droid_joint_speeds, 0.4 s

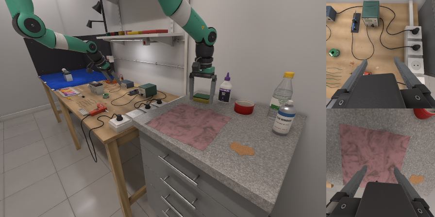R joints 25 41 14 0 -55 -25, 360 -370 983, 0 0 -100, 0 -100 0, 80. L joints 0 -7 83 0 -47 0, 331 200 985, 48 0 -88, 0 -100 0, 80. Torso joints 598. Base. Camera -217 -621 1236, 70 56 -43, 61 -79 -4

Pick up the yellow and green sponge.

[0.00, 0.00, 0.00, 0.00, 0.00, 0.00, 0.00, 0.00, 0.00, 0.00, 0.00, 0.00, 0.00, 0.00, 0.000, -0.009, -0.038, 0.552]
